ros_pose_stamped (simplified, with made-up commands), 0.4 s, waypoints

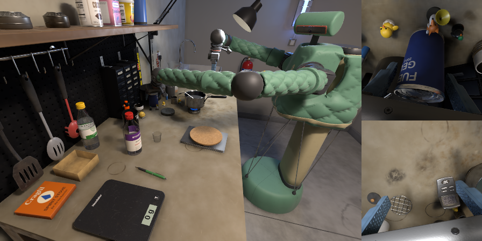R 632 111 219, 0 0 -100, 0 100 0, 110. L 999 308 69, 40 -41 -82, 71 70 0, 80. Camera 564 1293 506, 20 -84 -50, -97 -25 2
right_pose: {position: {x: 0.6318, y: 0.1106, z: 0.2190}, orientation: {x: -0.001, y: -1.000, z: 0.001, w: 0.001}}
right_gripper: {position: 0.1100}
left_pose: {position: {x: 0.9986, y: 0.3084, z: 0.0688}, orientation: {x: 0.369, y: 0.879, z: -0.117, w: 0.278}}
left_gripper: {position: 0.0796}

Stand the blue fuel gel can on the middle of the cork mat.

right_pose: {position: {x: 0.6322, y: 0.1106, z: 0.2186}, orientation: {x: -0.001, y: -1.000, z: 0.001, w: 0.001}}
left_pose: {position: {x: 0.9985, y: 0.3076, z: 0.0687}, orientation: {x: 0.369, y: 0.879, z: -0.117, w: 0.278}}
left_gripper: {position: 0.0546}
